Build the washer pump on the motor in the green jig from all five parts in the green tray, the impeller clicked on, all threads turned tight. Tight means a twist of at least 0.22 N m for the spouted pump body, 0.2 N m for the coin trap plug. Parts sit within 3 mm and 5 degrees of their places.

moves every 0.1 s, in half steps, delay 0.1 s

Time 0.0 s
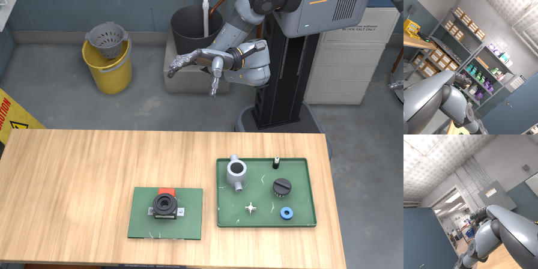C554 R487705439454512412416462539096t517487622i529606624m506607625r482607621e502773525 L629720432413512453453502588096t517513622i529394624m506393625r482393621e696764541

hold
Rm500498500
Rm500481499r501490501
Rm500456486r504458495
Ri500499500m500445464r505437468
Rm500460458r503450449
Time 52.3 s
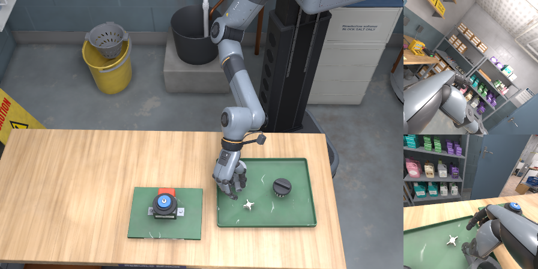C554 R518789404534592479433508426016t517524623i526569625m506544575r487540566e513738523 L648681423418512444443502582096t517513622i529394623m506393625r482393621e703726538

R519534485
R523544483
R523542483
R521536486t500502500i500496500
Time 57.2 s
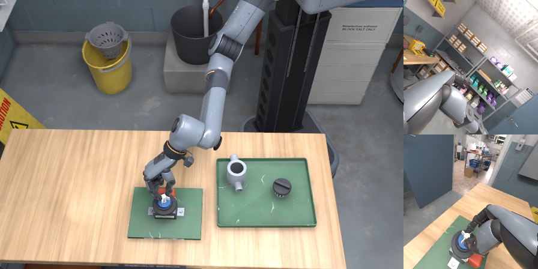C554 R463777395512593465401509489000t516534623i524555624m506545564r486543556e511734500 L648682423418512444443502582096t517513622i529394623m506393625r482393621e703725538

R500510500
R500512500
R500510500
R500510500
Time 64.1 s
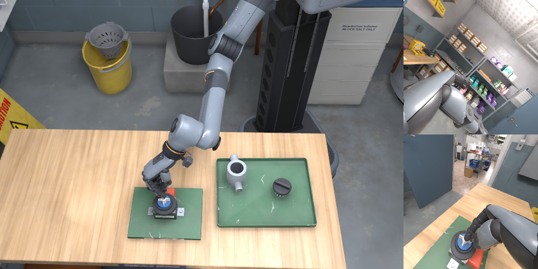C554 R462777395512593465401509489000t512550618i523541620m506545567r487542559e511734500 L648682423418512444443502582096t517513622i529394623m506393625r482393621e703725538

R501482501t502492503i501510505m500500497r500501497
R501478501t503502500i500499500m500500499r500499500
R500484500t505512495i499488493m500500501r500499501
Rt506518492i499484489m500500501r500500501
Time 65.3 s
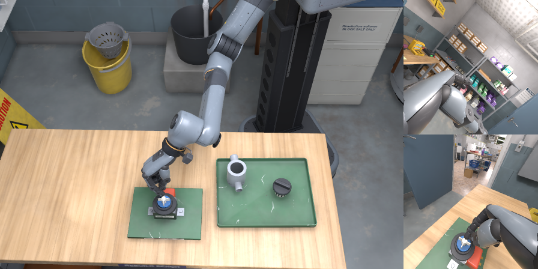C554 R462773395512593465401509489000t516556618i524550623m506542576r487538564e510734500 L648682423418512444443502582096t517513622i529394623m506393625r482393621e703725538

Rt543538463i509590477m500608530r494583550
Rt536540456i509586473m500604503r491603509
Rt534531460i507564471r493572481
Rt505515478i501508494m500506495r498518491
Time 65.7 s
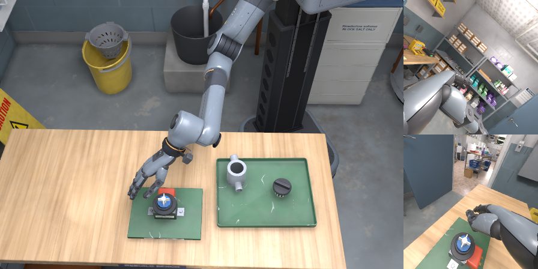C554 R462773395512593465401509489032t557596580i533639601m506649607r479636604e510734500 L648682423418512444443502582096t517513622i529394623m506393625r482393621e703725538

Rt498499499i498480516m500479513r501495504
Rt497482510i494449527m500432516r504460518
Rt489468512i493429520m500407482r507419498
Rt476458506i494435505m500426454r507416464
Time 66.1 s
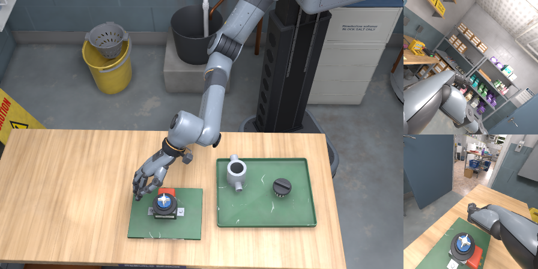C554 R462773395512593465401509489000t552583584i527588628m506578621r483591620e510734500 L648682423418512444443502582096t517513622i529394623m506393625r482393621e703725538

Rt473463497m500466455r504449449
Rt480476496
Rt488490495i500498499r500498487
Rt491495494m500500498r500500495
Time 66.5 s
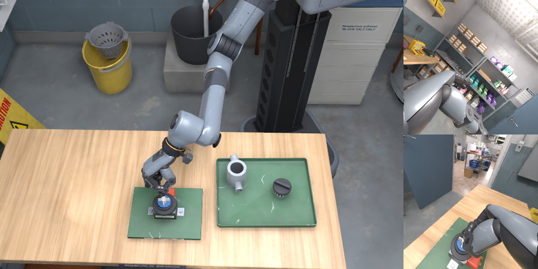C554 R462773395512593465401509489000t534549587i523540621m506544576r487541570e510734500 L648682423418512444443502582096t517513622i529394623m506393625r482393621e703725538

R500502500502500504500t491495494i501510504m500500499r500500498
R500504500506500511500t492494495i501513505
R500504497511500521500i501514506
R501506496516502530500t493495495i501512505
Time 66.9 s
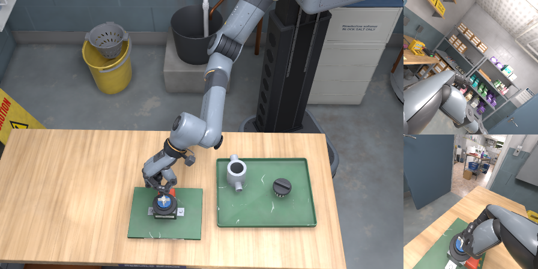C554 R462774395507595468401503489000t534547586i522534617m506544575r487540567e510734500 L648681423418512444443502582096t517513622i529394623m506393625r482393621e703725538

R503508497516502530500t493494495
R501506499511500521500i501514506
R501504499505500512500t493493495i502520509
Ri501517508
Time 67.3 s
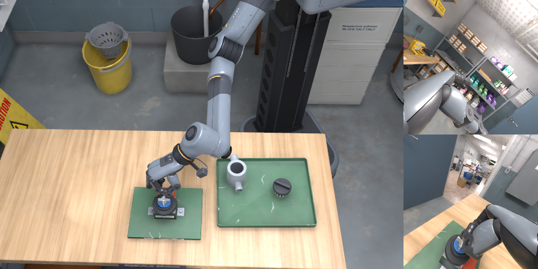C554 R461775395488597478402485489000t535546586i522531615m506544575r487540567e511733497 L648682423418512444443502582096t517513622i529394623m506393625r482393621e703725538

R501500501501500501500t494493495i502521510
Rt494493495i501518509
Rt497498497i501509504
Rt498500498
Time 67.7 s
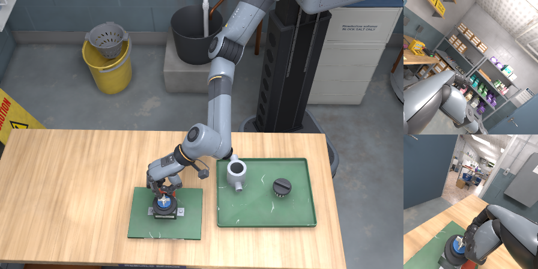C554 R462775395487597479402484489000t529541582i524551625m506544575r487540567e511733497 L648682423418512444443502582096t517513622i529394623m506393625r482393621e703725538

Ri500501500
Rt498501498i500498499
Rt498501498i500497499
Rt497502499i500497499
R506500500
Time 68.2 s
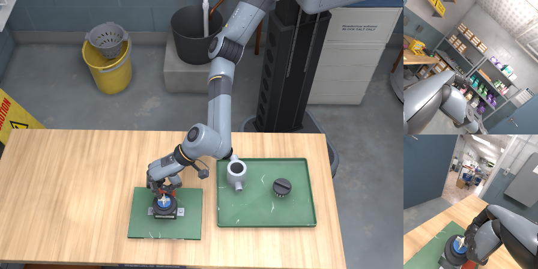C554 R461775395487597478402485489000t526542581i524549624m506544575r487540567e511733497 L648682423418512444443502582096t517513622i529394623m506393625r482393621e703725538

R509500502i500497499
R511500502
R509502502t500501499
R504504501t499501499i500499500
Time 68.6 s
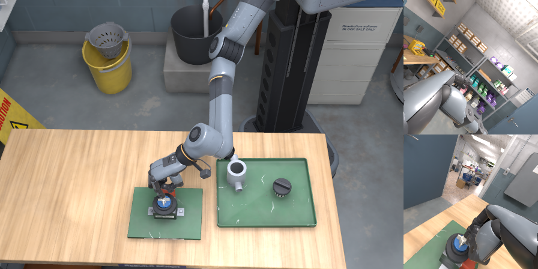C554 R463775395487597478402485489000t524543581i523546623m506544575r487540567e512734497 L648682423418512444443502582096t517513622i529394623m506393625r482393621e703725538

R501506501i500499500
R499506501i500500501
R499506501
R500506500i500501500
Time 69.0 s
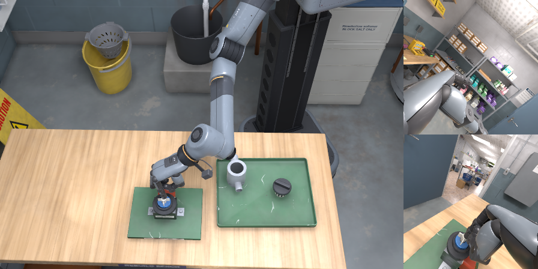C554 R464776396487597478402484489000t523543581i523546624m506544575r487540567e512734498 L648682423418512444443502582096t517513622i529394623m506393625r482393621e703725538

R500508500
R500510500i500501501
R500510500i500502501
R500512500
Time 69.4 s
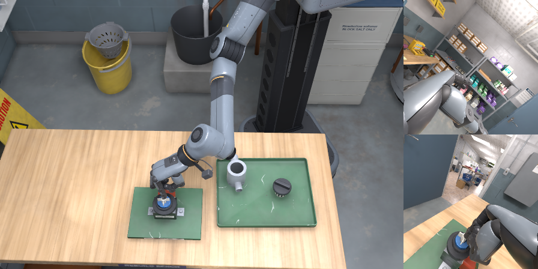C554 R464776396487597478402484489000t523543581i523546623m506544575r487540567e512734497 L648681423418512444443502582096t517513622i529394623m506393625r482393621e703725538

R500516500
R500518500
hold
R497520500
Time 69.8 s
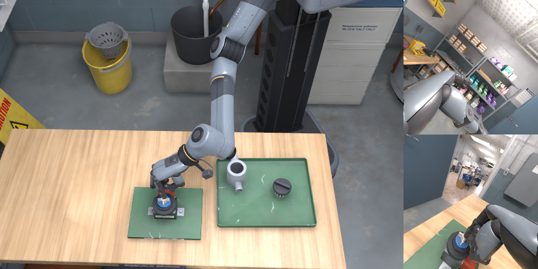C554 R464776396486597478402484489000t523543581i523546624m506544575r487540567e512734497 L648681424418512444443502582096t517513622i529394623m506393625r482393621e703725538

R497522500
R500524500i500502501
R500524500
hold
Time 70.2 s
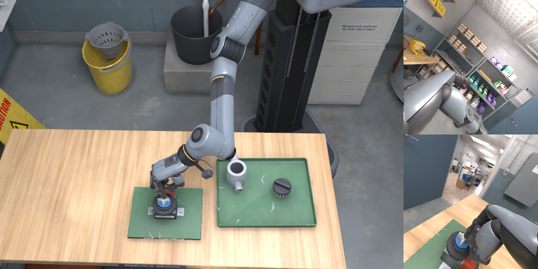C554 R464777396486596477402483489000t523543581i523546624m506544575r487540567e512734497 L648681424418512444443502582096t517513622i529394623m506393625r482393621e703725538

hold
R499524499503500497500
hold
hold
R506514505i500502501
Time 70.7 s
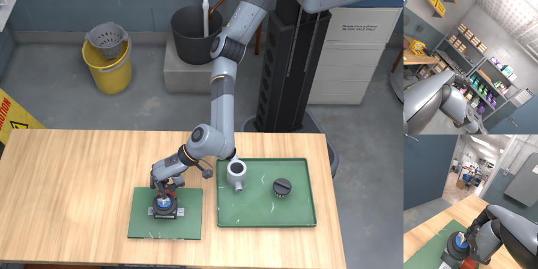C554 R464777396486596477402484489000t523543581i523547624m506544575r487540567e512734497 L648681424418512444443502582096t517513622i529394623m506393625r482393621e703725538

R516504512
R537492525506500497500e500508530
R557482541507498495500
R575474551510498495500i500498499
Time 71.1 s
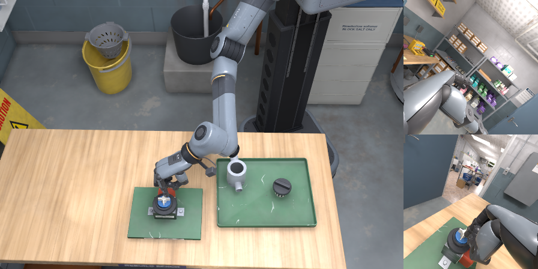C554 R469776399488597479402485489000t523544581i524549625m506544575r487540567e513736503 L647682423418512444443502582096t517513622i529394623m506393625r482393621e703726538

R587476559514496494500
R591480560515496492500e519514539
R592486559515496492500e519514536
R591492558515496492500e524514530
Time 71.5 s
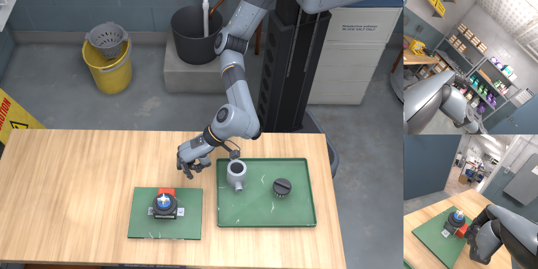C554 R488771412493599488402491485000t523544581i524547624m506544575r487540567e517740512 L648681423418512444443502582096t517513622i529394623m506393625r482393621e703725538

R591496558515496492500e527514527
R585500552515498492500e527512521
R576506544514498494500
R561512534
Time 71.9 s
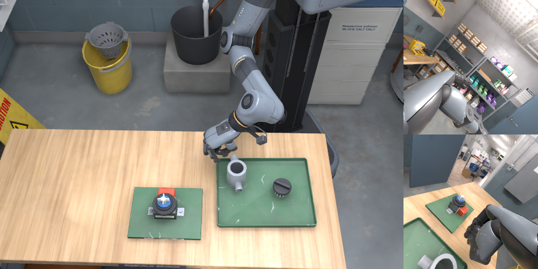C554 R505770423498600496402497483000t523544581i524548624m506544575r487540567e521742517 L648681423418512444443502582096t517513622i529394623m506393625r482393621e703725538

R547516523
R530518511503500497500
R516516503
hold
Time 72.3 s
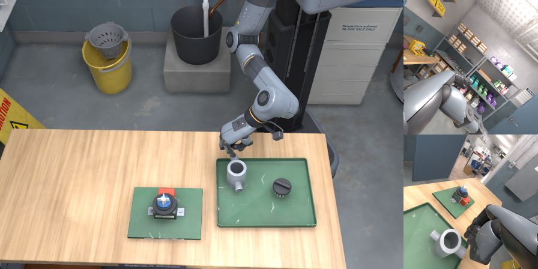C554 R516773428500600500402500482000t523544581i524548624m506544575r487540567e526744520 L648681423418512444443502582096t517513622i529394623m506393625r482393621e703725538

hold
R500500500
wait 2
Rt500501502i500503501m500500501
Rt499498517i501517504m500501511
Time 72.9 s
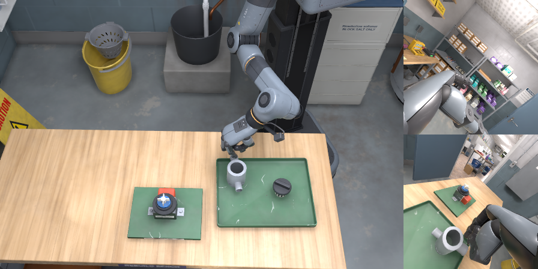C554 R516774428500600500402500482000t523544581i524548624m506544575r487540567e526744520 L648682423418512444443502582096t517513622i529394623m506393625r482393621e703725538

Rt497481537i503534505m500515534
Rt495457539i504544501m500537545
R500500500t495448523i504537497m500557535
Rt497463506i503525495m500548515
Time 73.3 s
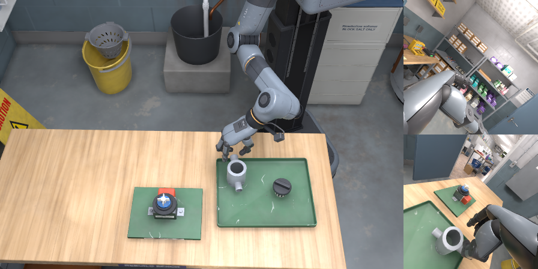C554 R516774428500600500402500482064t518506625i528594627m506579623r487540567e526744520 L648682423418512444443502582096t517513622i529394623m506393625r482393621e703725538

Rt499483497m500528501
Rt500494498
hold
Rm500501500
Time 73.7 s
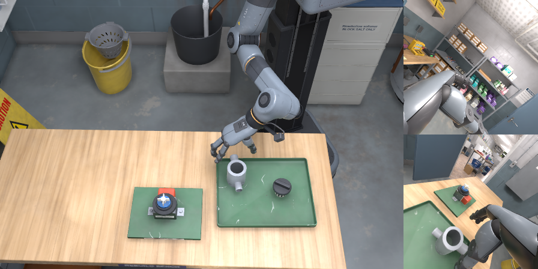C554 R516774428500600500402500482096t517489622i529605624m506607624r487540567e526744520 L648682423418512444443502582096t517513622i529394623m506393625r482393621e703725538

Rt500499500
Rt500499500
hold
hold
R501508496t500505502i499495501m500495500
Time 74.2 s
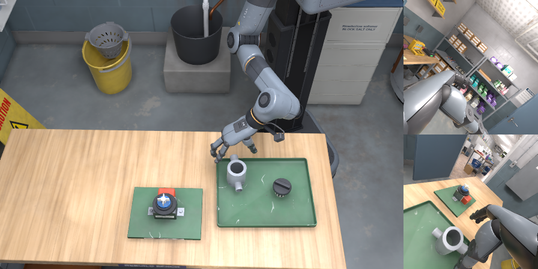C554 R516774428500600500402500482096t517487622i529605624m506607625r487540567e526744520 L648682423418512444443502582096t517513622i529394623m506393625r482393621e703725538

R502518491500498500500
R503530484m500495500
R505538480499496501500t500505501i500499499m500495500
R506538481t500507500i500501498m500495500
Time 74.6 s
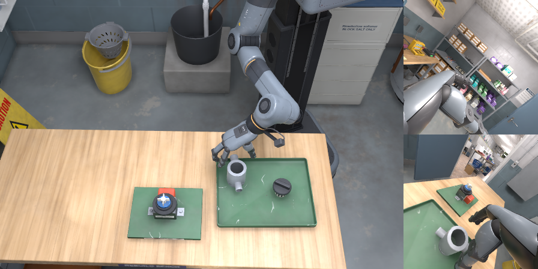C554 R517780425500600500402500480089t517493623i528595627m506601624r487540567e527744518 L648682423418512444443502582096t517513622i529394623m506393625r482393621e703725538

R505532486m500495500e498498490
R504524490t500504500m500495500
R500516494t500505500i500498499m500495500
Rt500506500i500495500m500495500
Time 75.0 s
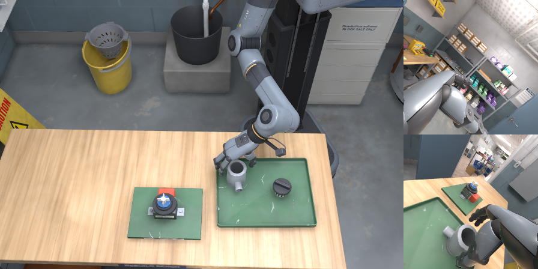C554 R518786423499600500402500479081t517499624i528597625m506595624r487540567e527744517 L648682423418512444443502582096t517513622i529394623m506393625r482393621e703725539

Ri499494500m500495500
Rt500505500i499494500m500495500
Rt500505500i499494500m500495500
R500500500t500505500i499494500m500495500
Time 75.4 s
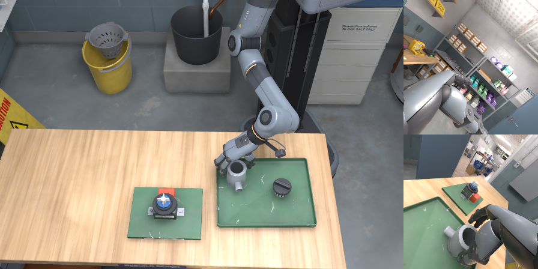C554 R518786423500600500402500479065t517506624i527588625m506588624r487540567e527744516 L648682423418512444443502582096t517513622i529394623m506393625r482393621e703725539

Rt500505500i499494500m500495500
Rt500504500i499495500m500495500
Rt500505500i499495500m500495500
Rt499499500i500495500m500495500
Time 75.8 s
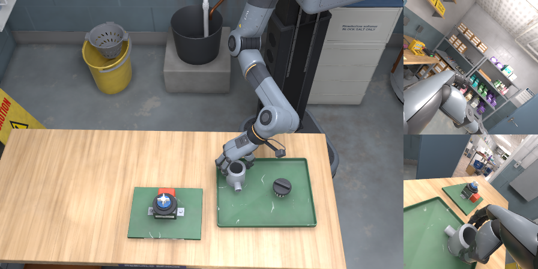C554 R518786422500600500402500479056t517510624i527582625m506583625r487540567e527744516 L648682423418512444443502582096t517513622i529394623m506393625r482393621e703725539

Ri500500501m500499500
Rt500512499i500495500m500496499r500500499
Rt502527496i499490499m500491498r500500497
Rt503535492i499484497m500486496
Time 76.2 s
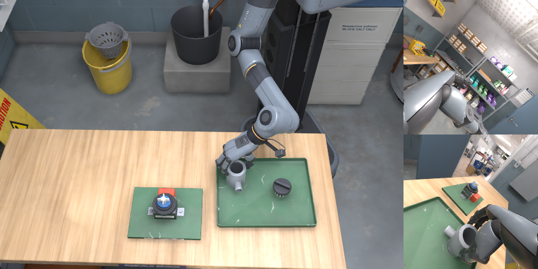C554 R518786422500600500402500479052t516512623i527581625m506580624r487540566e527744516 L648682423418512444443502582096t517513622i529394623m506393625r482393621e703725539

Rt503533493i499483497m500485496r500500497
Rt503533493i498481497m500483496r500500497
R500496500r500500497
R499488499t504534492r500500497
R493474496500498500500
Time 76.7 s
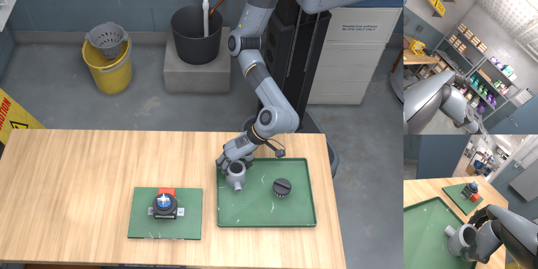C554 R518786422500600500402500479051t516513624i527580625m506580624r487540561e527744516 L648682423418512444443502582096t517513622i529394623m506393625r482393621e703725539

R478458488500488500500r500501497
R462448479500474500500
R446446473500452500500
R439450469500432500500r500501498e418462523
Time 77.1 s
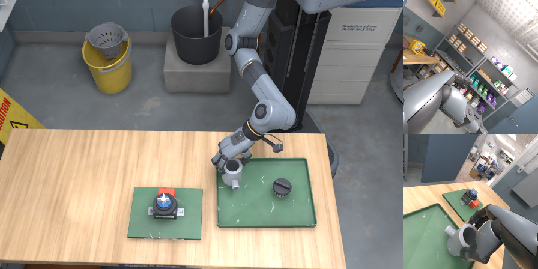C554 R512777419500600500406500466051t516513624i527580625m506580624r487541558e519741517 L648682423418512444443502582096t517513622i529394623m506393625r482393621e703725539

R435454468500420500500e409452526
R433456467500418500500e413446524
R434460465499418499500e420438517
R433464464499418499500
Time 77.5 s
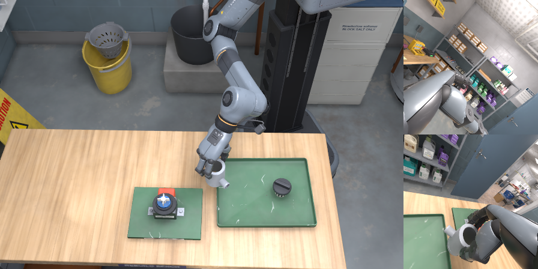C554 R498767412500600501441501419051t516513624i527580625m506580624r486542556e500729521 L648681423418512444443502582096t517513622i529394623m506393625r482393621e703725538

R430468464497420500500
R429470463497420500500
R426472463499420499500
R426474463499424499500e464436438
